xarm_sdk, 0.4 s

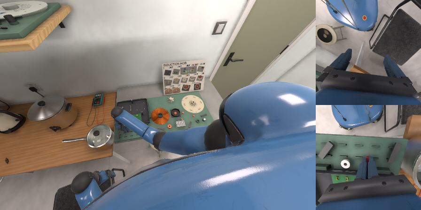R 475 42 838, -13 1 -99, 5 100 0, 7. L 221 248 861, 0 0 -100, -20 98 0, 94. Base. Camera 94 -32 1620, 51 -26 -82, -45 -89 0
right.set_servo_cartesian([474.7, 41.9, 837.8, -179.9, -7.3, 176.9])
right.set_gripper_position(63)
left.set_servo_cartesian([220.7, 248.1, 861.0, -179.9, -0.2, -168.6])
left.set_gripper_position(850)
base.move(0.0, 0.0, 0.0)

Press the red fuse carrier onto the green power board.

right.set_servo_cartesian([475.3, 40.7, 850.6, -179.9, -7.2, 177.4])
right.set_gripper_position(0)
base.move(0.1, -0.1, 0.0)
